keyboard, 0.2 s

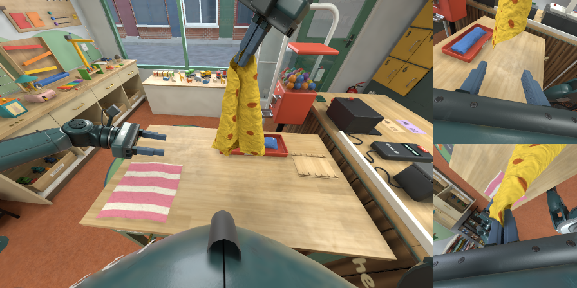R 56 85 357, -44 90 7, 70 39 -60, 2. L -178 325 335, 93 34 14, 15 0 -99, 60. Base. Head 2 44. Camera 1366, 0 69 72, 100 0 0

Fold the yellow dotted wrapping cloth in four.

R> x2
